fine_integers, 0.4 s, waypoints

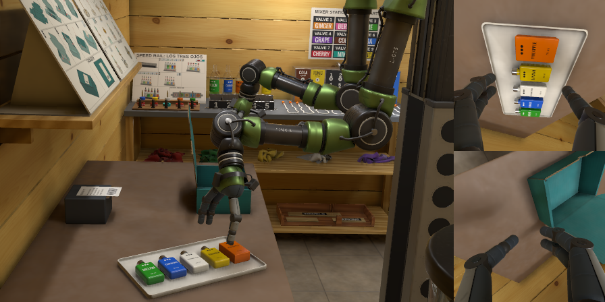R 441 -325 947, 39 38 -84, 22 85 48, 35, tips 0 -27 146, 12 25 147, -12 25 147. L 505 309 884, 22 9 -97, -44 90 -2, 108, tips 0 63 145, 12 -61 147, -12 -62 147. Base. Camera 567 1576 1422, -6 -96 -27, -100 5 3
44127,-32534,94653,4476,26856,6459,3479,0,-2655,14558,1151,2534,14672,-1152,2534,14667,50464,30933,88389,-6615,28298,569,10793,0,6324,14546,1151,-6143,14657,-1152,-6215,14667,0,0,0

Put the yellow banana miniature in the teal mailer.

44128,-32535,94649,4474,26853,6458,3575,0,-2648,14562,1151,2458,14689,-1152,2609,14661,51027,32052,88014,-7333,28278,856,10782,0,6368,14540,1152,-6241,14628,-1152,-6152,14599,-28,-43,-1
